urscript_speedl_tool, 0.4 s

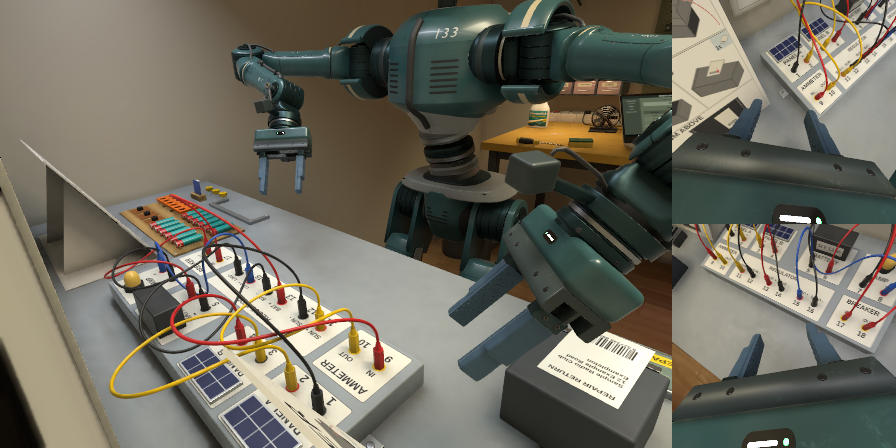R -125 223 732, -7 76 -64, -99 1 11, 60. L 103 232 277, -66 75 9, 15 1 99, 60. Base. Camera 397, -3 39 92, 100 7 0

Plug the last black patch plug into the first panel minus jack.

speedl(in_tool([-0.042, 0.026, -0.036, 0.00, 0.00, 0.00]), a=5) # right
rq_move(116) # right
speedl(in_tool([-0.019, -0.006, -0.022, 0.00, 0.00, 0.00]), a=5) # left
rq_move(116) # left
set_base([0.000, 0.000, 0.000])
